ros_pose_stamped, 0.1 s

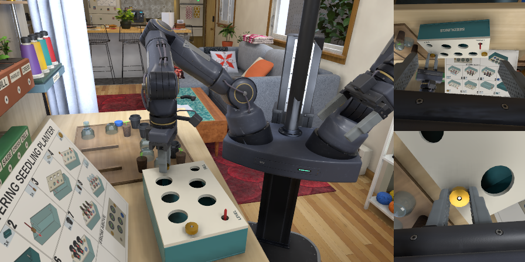R 441 -318 959, 0 0 -100, 99 17 0, 25. L 386 87 1123, 28 -62 -73, 91 40 0, 110. Base. Camera 1045 -21 1364, -86 -29 -41, -33 94 2
right_pose: {position: {x: 0.4409, y: -0.3178, z: 0.9589}, orientation: {x: 0.644, y: 0.765, z: 0.001, w: 0.000}}
right_gripper: {position: 0.0254}
left_pose: {position: {x: 0.3862, y: 0.0867, z: 1.1234}, orientation: {x: 0.509, y: 0.780, z: -0.198, w: 0.306}}
left_gripper: {position: 0.1100}
base: {forward: 0.0000, left: 0.0000, turn_left: 0.000}

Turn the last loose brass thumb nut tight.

right_pose: {position: {x: 0.4419, y: -0.3175, z: 0.9581}, orientation: {x: 0.808, y: 0.590, z: 0.006, w: 0.003}}
right_gripper: {position: 0.0175}
left_pose: {position: {x: 0.3862, y: 0.0867, z: 1.1232}, orientation: {x: 0.509, y: 0.780, z: -0.198, w: 0.305}}
